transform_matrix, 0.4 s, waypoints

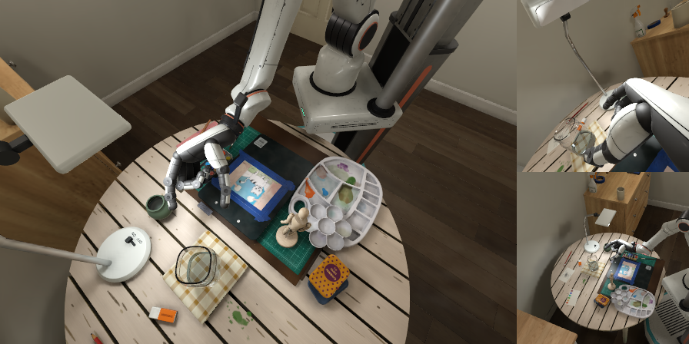R 527 449 135, 6 90 -43, 100 -8 -4, 70, tips 22 3 177, 22 127 178, 9 62 105, -14 57 94, -30 56 85. Camera 402 651 596, -5 -50 -86, -100 10 0
matrix: 0.071 0.996 0.056 0.527 0.422 -0.081 0.903 0.449 0.904 -0.040 -0.426 0.135; gripper: 0.070; thumb: 0.022 0.003 0.177; index: 0.022 0.127 0.178; middle: 0.009 0.062 0.105; ring: -0.014 0.057 0.094; little: -0.030 0.056 0.085

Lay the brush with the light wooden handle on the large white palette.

matrix: 0.131 0.991 0.023 0.524 0.571 -0.095 0.815 0.397 0.810 -0.093 -0.578 0.134; gripper: 0.046; thumb: 0.022 0.019 0.177; index: 0.022 0.106 0.166; middle: 0.009 0.062 0.106; little: -0.029 0.056 0.085
